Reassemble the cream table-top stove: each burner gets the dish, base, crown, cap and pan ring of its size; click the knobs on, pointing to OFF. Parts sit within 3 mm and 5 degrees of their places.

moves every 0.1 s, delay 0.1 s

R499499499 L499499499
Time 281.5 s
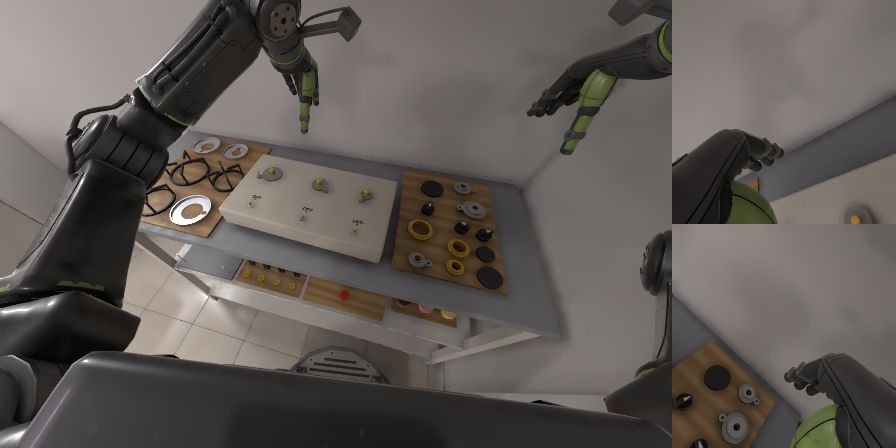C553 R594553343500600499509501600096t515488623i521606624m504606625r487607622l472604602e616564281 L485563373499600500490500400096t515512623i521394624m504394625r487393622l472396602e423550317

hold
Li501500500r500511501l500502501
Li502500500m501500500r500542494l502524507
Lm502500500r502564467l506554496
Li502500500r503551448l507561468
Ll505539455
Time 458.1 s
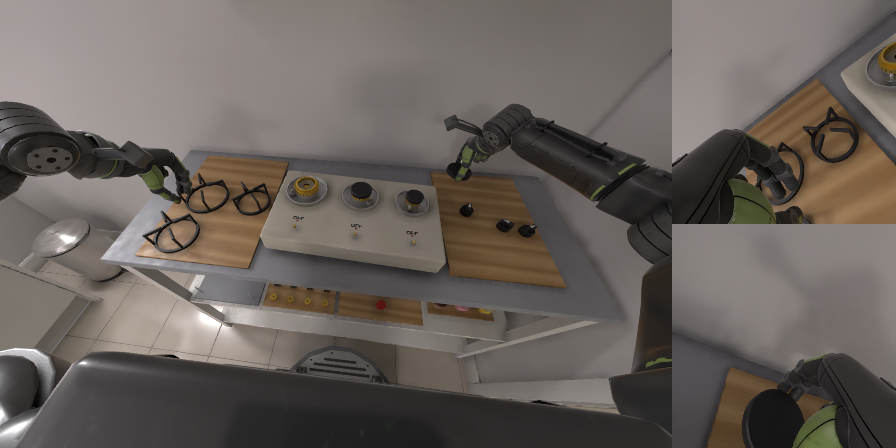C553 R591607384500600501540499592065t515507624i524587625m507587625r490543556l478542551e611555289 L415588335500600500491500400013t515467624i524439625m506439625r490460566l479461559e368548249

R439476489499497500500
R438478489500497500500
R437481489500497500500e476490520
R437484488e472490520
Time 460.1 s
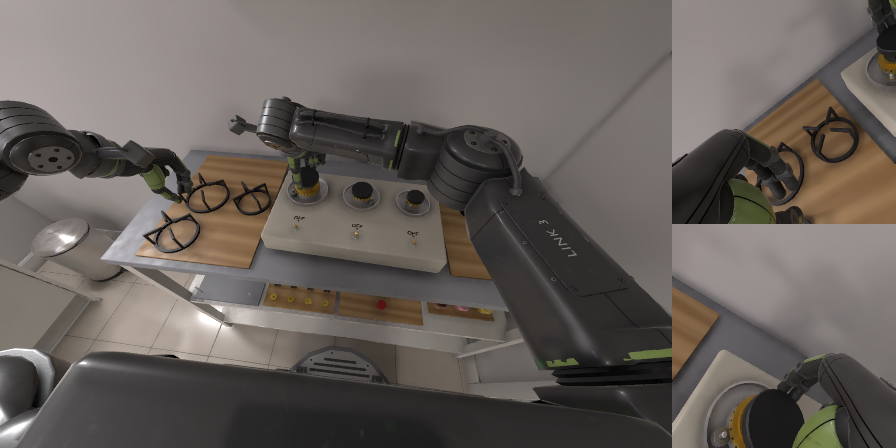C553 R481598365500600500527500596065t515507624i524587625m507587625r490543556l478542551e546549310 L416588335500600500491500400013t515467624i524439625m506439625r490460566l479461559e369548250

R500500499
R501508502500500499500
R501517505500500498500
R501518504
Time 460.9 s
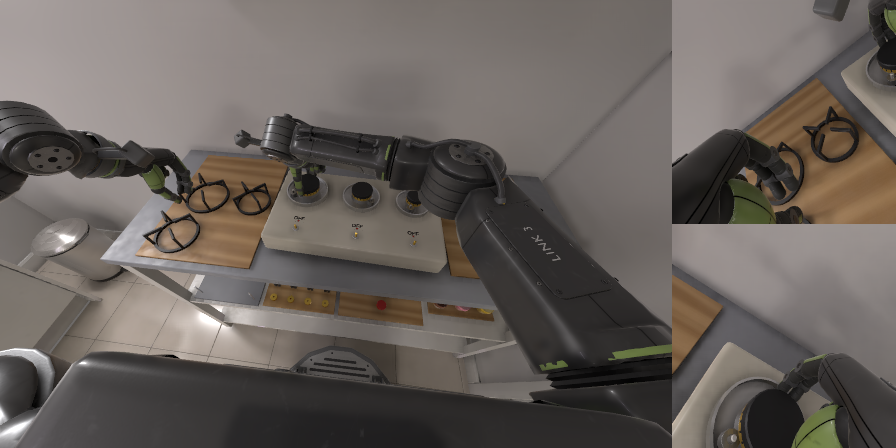C553 R481606367502600500527499596065t516507625i524587625m507587625r490543556l478542551e544553310 L416588335500600500491500400013t515467624i524439625m506439625r490460566l479461559e369548250

Rt500516499
Rt500512499i500494500m500494499
Rt500504500i500498500m500498500
Rt500499500i500501500m500501500
R501497499t500497500i500503500m500503500
Rt500495500i500505500m500505500
hold
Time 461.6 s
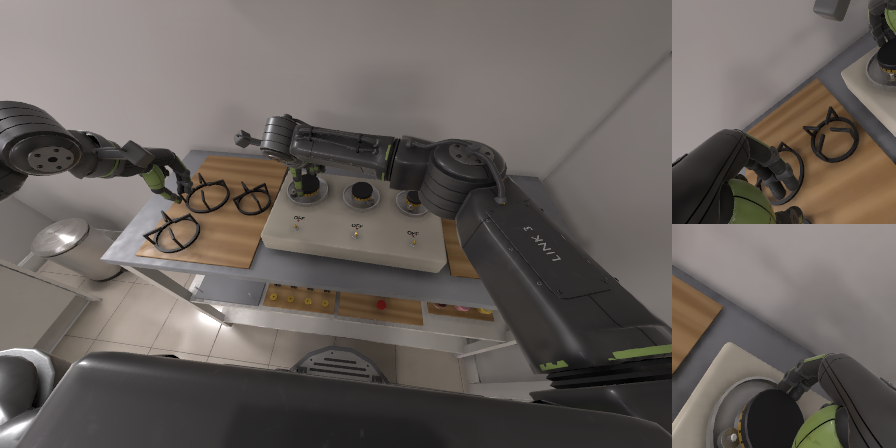C553 R481606367502600501527499596069t516505625i524589625m507589625r490543556l478542551e544553310 L416588335500600500491500400013t515467624i524439625m506439625r490460566l479461559e369548250

Rt500498500i500503500m500504500r500499502l500499501
R501498499t500499500m500502500r500498504l500499503 L500499499t500503500i500497500m500498500
R501491499t499499500r500499503l501498506 L497501500500503501500
R503482498r500499506l501499504 L491504501501507502500
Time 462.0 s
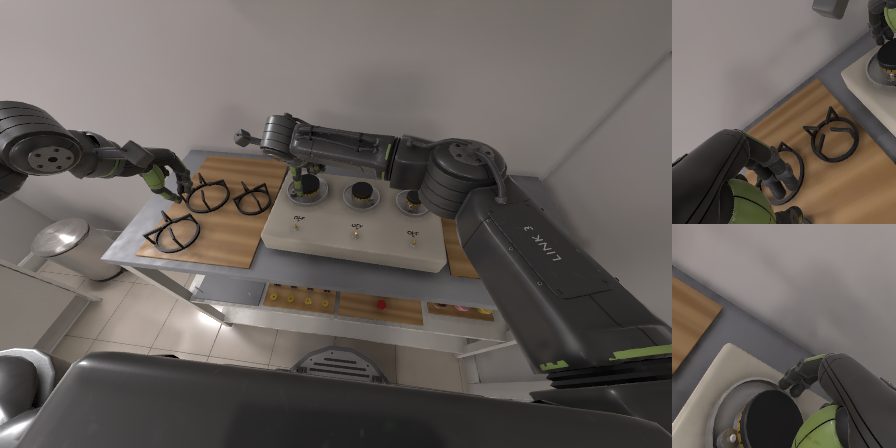C553 R481606367502600500527499596077t516501625i524593625m507594625r490542558l478541552e544553310 L416588335500600500491500400013t515467624i524439625m506439625r490460566l479461559e369548250

R514473493 L481510504501513504500
R527468488500499500500r500500504l501498503e530481503 L473514505501518506500
R543472482500498500500r500500502e550483501 L468517506502522507500
R555481477500497500500r500500502l500499503e560490498 L466519507503524507500
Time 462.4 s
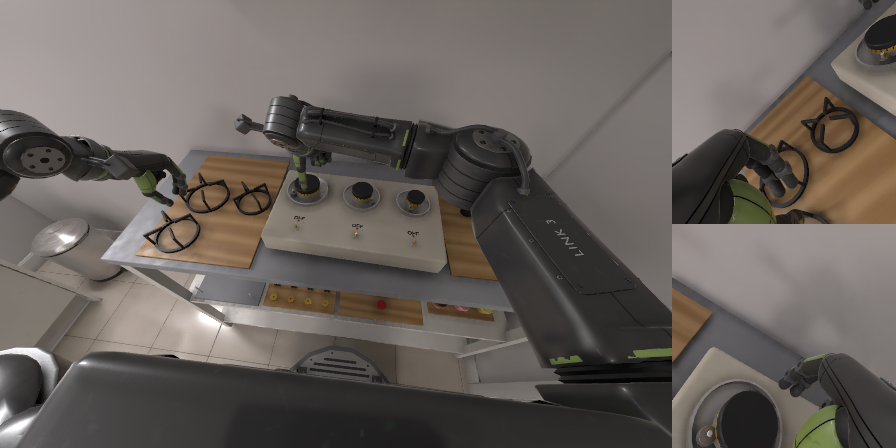C553 R487596365502600501526499597078t515500625i524593625m507594625r490541563l479540556e552548311 L408592337494600501473500404018t515470624i524436625m506437625r490460566l479461559e369548246

R561489475500497500500e565494492 L465520507504525507500
R561490475r500500501 L464518508505525506500
R561494474499498500500 L465519507505524506500
R560493474499497500500 L468516506505522505500
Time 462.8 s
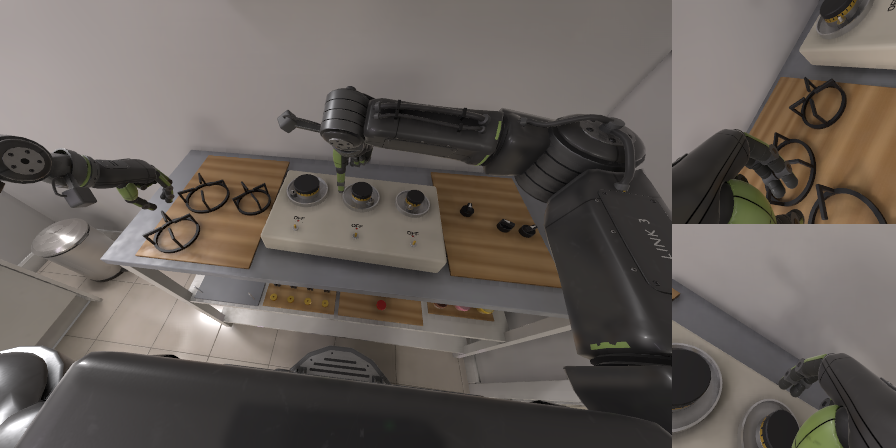C553 R510590356501600502523498597078t515500625i524593625m507594625r490541565l478539559e578544308 L392601341487599510441500419018t515470624i524436625m506437625r490460566l479461559e368547245

R561495474499497500500e558499470 L478512504504516504500
R562495474499498500500e556498464 L487506502503510503500
R562496474499498500500e554500458 L495502500502505502500
R561497474499497500500e550501452
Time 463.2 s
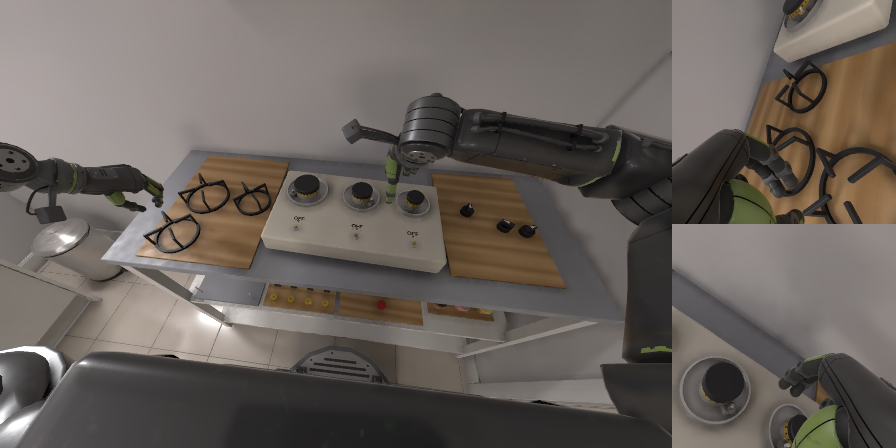C553 R536588345501600502519498598078t515500625i524593625m507594625r490541565l478539559e605545295 L381607343485597519423500436018t515470624i524436625m506437625r490460566l479461559e369548247

R560496474499497500500
R560496474499498500500
R559497475499498500500
R559498475499497500500
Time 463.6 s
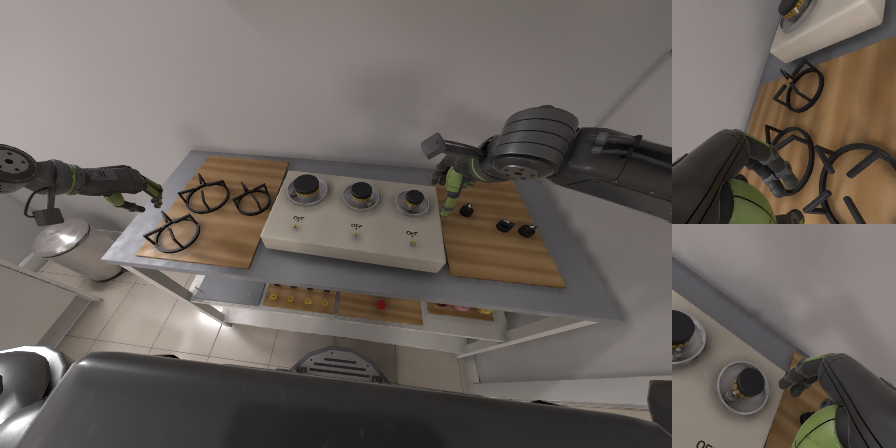C553 R562586335500600501515499599078t515500625i524593625m507594625r490541565l478539559e625546272 L380607344484597520422500437018t515470624i524436625m506437625r490460566l479461559e368549248

R559498475
R559498475500498500500
R556498477500498500500
R551498479500498500500
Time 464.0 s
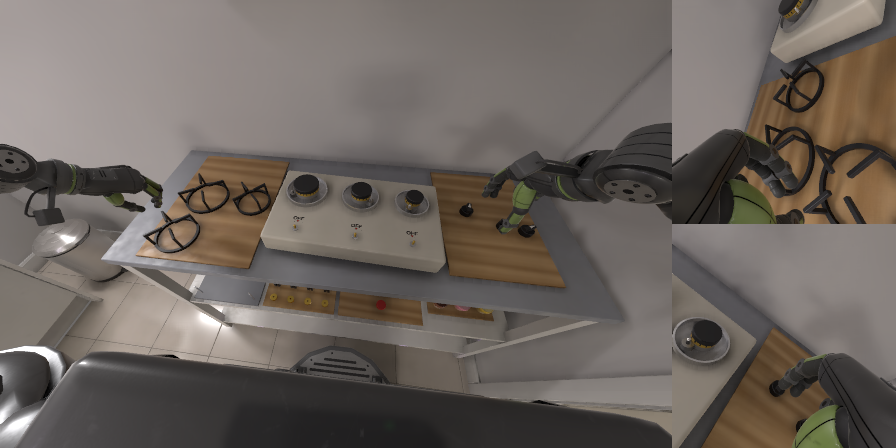C553 R587586325500600500512500599078t515500625i524593625m507594625r490541565l478539559e635548243 L380607344484597520422500437018t515470624i524436625m506437625r490460566l479461559e368549248

R537499484
R524499490500499500500
R511499496
hold
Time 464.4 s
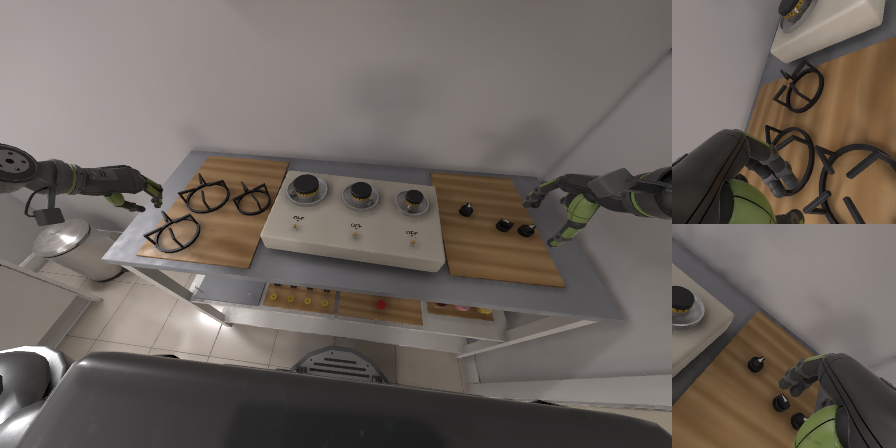C553 R603586318500600500509500600078t515500625i524593625m507594625r490541565l478539559e636549226 L380607344484597520422500437018t515470624i524436625m506437625r490460566l479461559e368549248

R500500500
hold
hold
hold
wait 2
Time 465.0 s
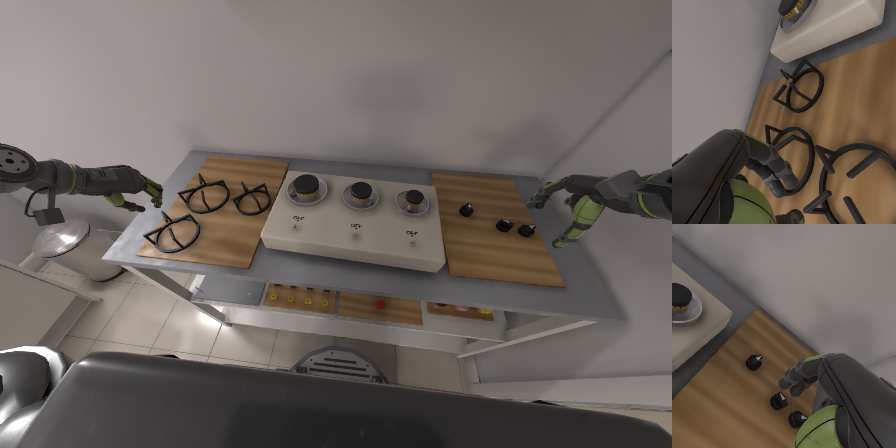C553 R604586318500600500509500600078t515500625i524593625m507594625r490541565l478539559e636549225 L380607344484597520422500437018t515470624i524436625m506437625r490460566l479461559e368549248

hold
L502507501
L503516502500501500500
R500500500 L504520502
L503519501
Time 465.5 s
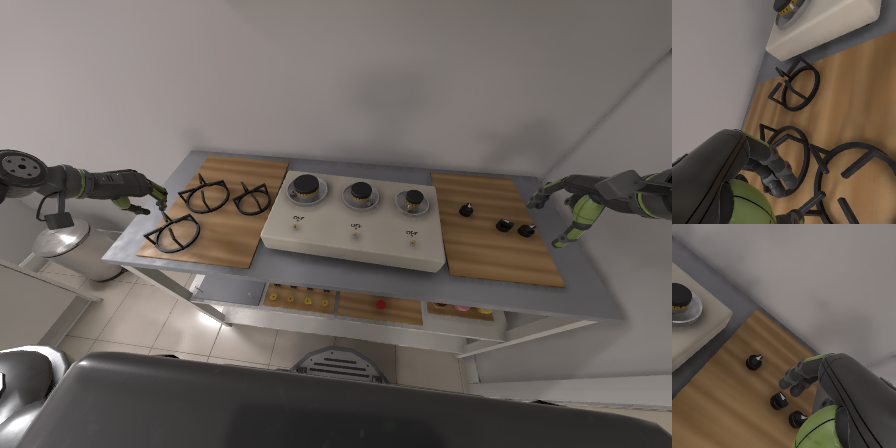C553 R604586318500600500509500600078t515500625i524593625m507594625r490541565l478539559e636549225 L381612344484597520422500437018t515470624i524436625m506437625r490460566l479461559e368549249

L502516500
L501513499
L501511499
L500509500t500495500i500503500m500504500
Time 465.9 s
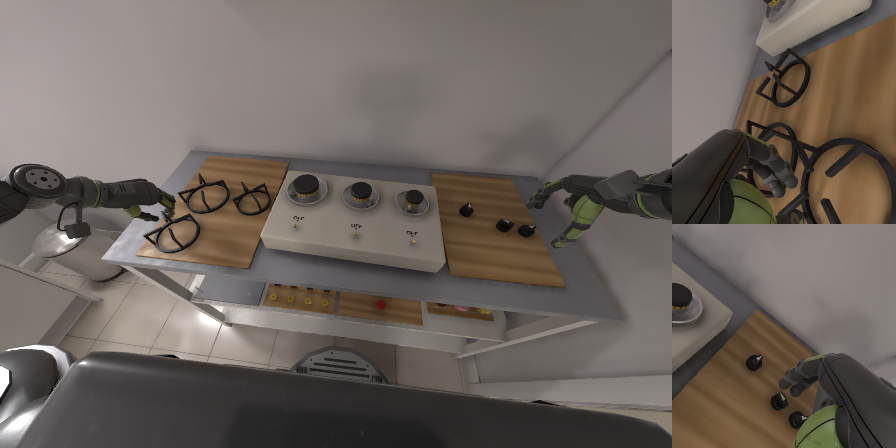C553 R604586318500600500509500600078t515500625i524593625m507594625r490541565l478539559e636549225 L382619345485597520422500437018t515470624i524436625m506437625r490460566l479461559e368550251

L500505500
Lt500495500i500504500m500504500
Lt500496500i500504500m500504500
Lt500496500m500504500
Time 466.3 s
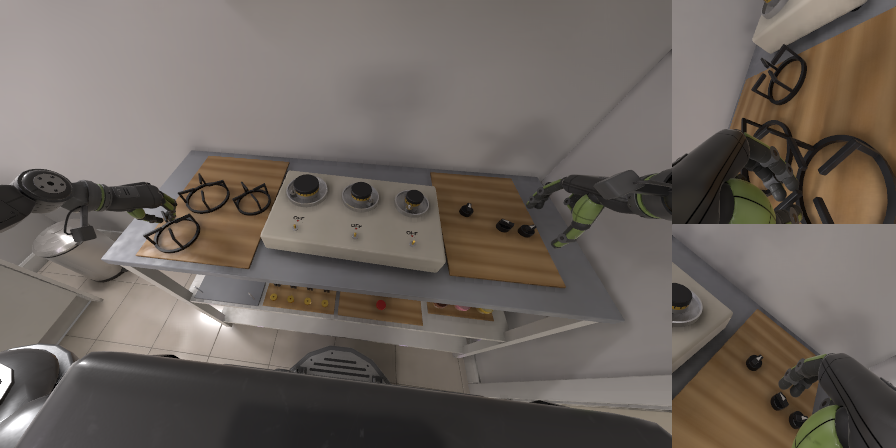C553 R604586318500600500509500600078t515500625i524593625m507594625r490541565l478539559e636549225 L382621345484597520422500437009t515465624i524440625m506441625r490460566l479461559e369550252

Lt500496500i500504500m500504500
R500499499 Lt500496500i500504500m500499500
Lt500501500i500504500m500499500
Lt500494498i499502499m500503499
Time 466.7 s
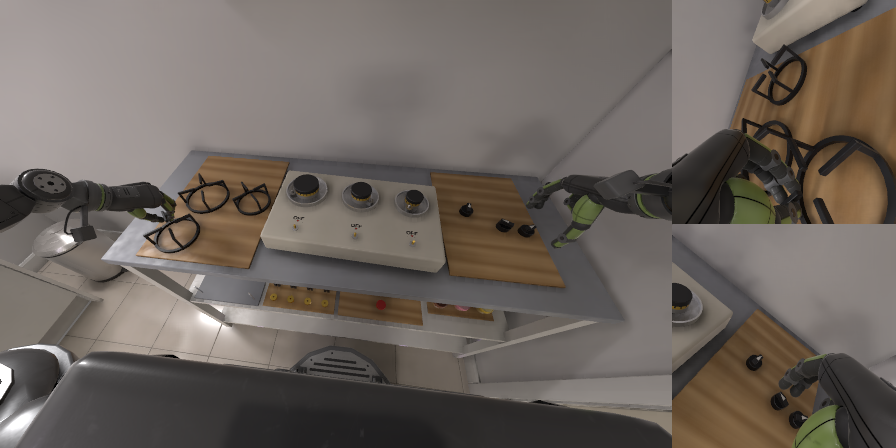C553 R604586318500600500509500600078t515500625i524593625m507594625r490541565l478539559e636549225 L382621345484597520422500437004t515462625i524444626m506442625r490460566l479461559e368550252

Lt502480492i498508497m499510496r500500498l500500498
L500500499t504468484i496514493m499516492r500500497l501500497
L500499500t505465481i496516492m499517491
L500494500t505466482i497516492r500500497l501499497
L500486500r500500497
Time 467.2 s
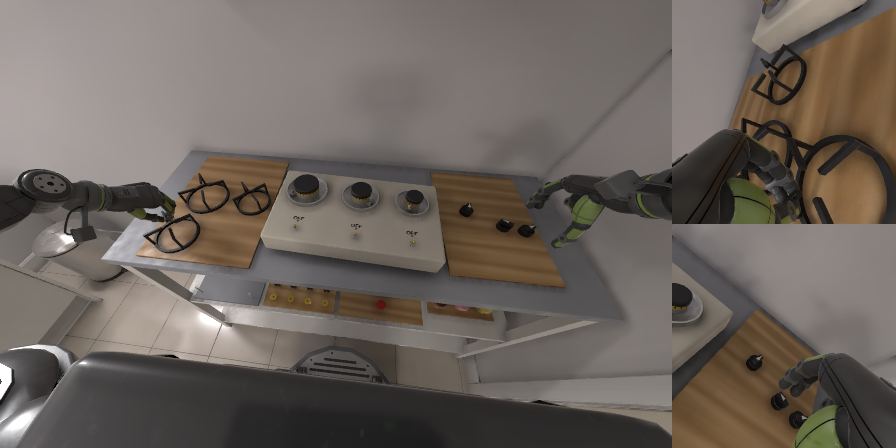C553 R604586318500600500509500600078t515500625i524593625m507594625r490541565l478539559e636549225 L382621345485597520422500437000t515459624i522445625m507444625r490460563l479461557e369550252

L501473499500500500500t505467482i498517492l500500498
L501462499m502514492r500500497l500500498
L501450499
L504445499t503467482r500499497l500499498
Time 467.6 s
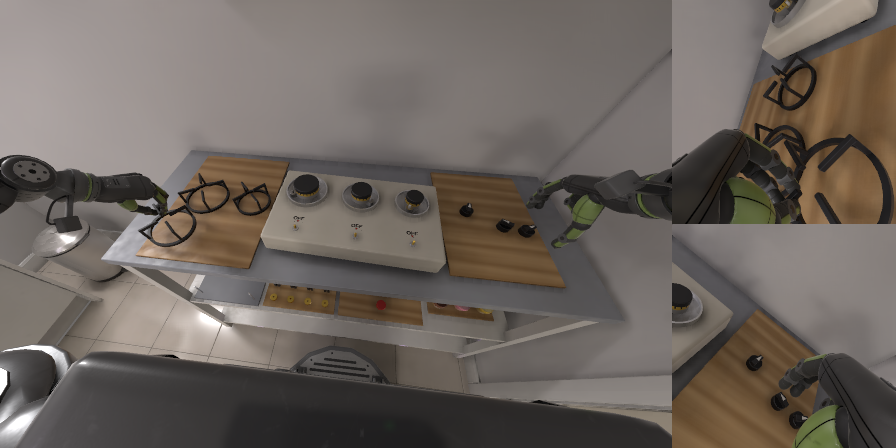C553 R604586318500600500509500600078t515500625i524593625m507594625r490541565l478539559e636549225 L382611345484597520422500438000t516460624i523444625m503446624r490460560l479460554e368549250

L521454502
L539467505
L550476508i497518492r499499498l500499499
L554482509
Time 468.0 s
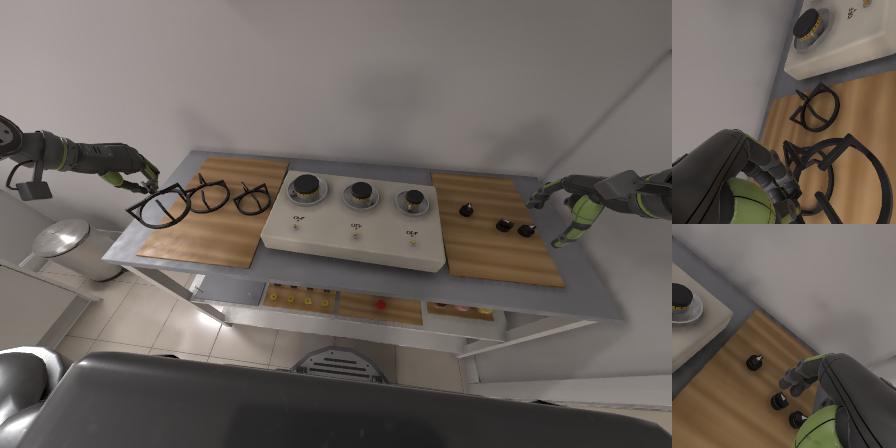C553 R604586318500600500509500600078t515500625i524593625m507594625r490541565l478539559e636549225 L390593346484597520422500438000t516459624i523444625m504446624r491459558l479459552e369548250

L556486508500501500500
L556487508t502468483i498519491r500499499l500499499
L555488508e508503533
L556489508e510501536
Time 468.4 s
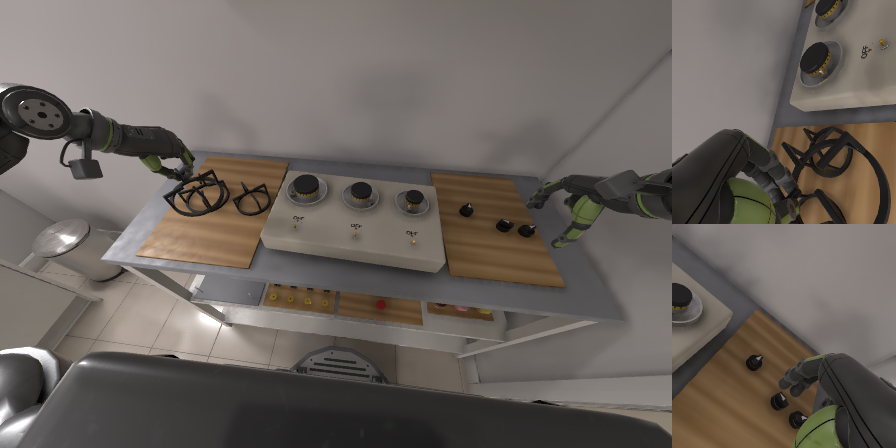C553 R604586318500600500509500600078t515500625i524593625m507594625r490541565l478539559e636549225 L413587350484597520421500438000t516459624i522443625m504446624r490458556l478458551e370551261

L556490508500500499500e514501538
L556491507e517500540
L556491507500501499500
L556492507t501468483r500499500
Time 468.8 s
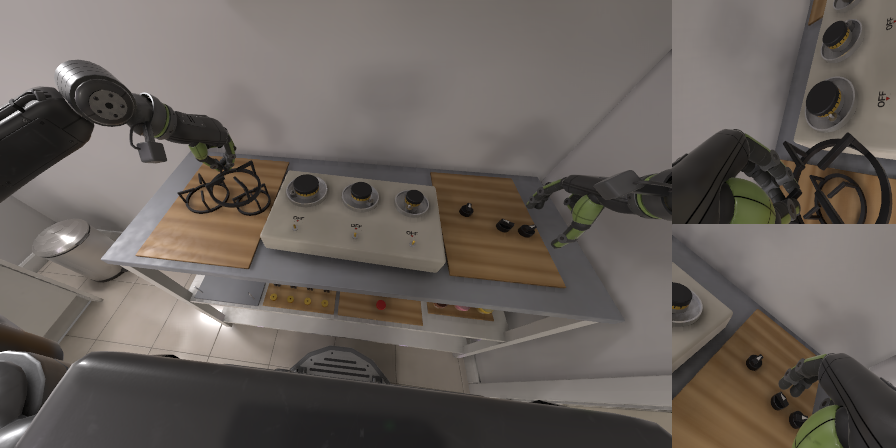C553 R604586318500600500509500600078t515500625i524593625m507594625r490541565l478539559e635549225 L437583354485597519421500438000t516459624i523443625m504446624r490457556l478458551e376551277

L555493507
L555493507
L555494507
L556495508
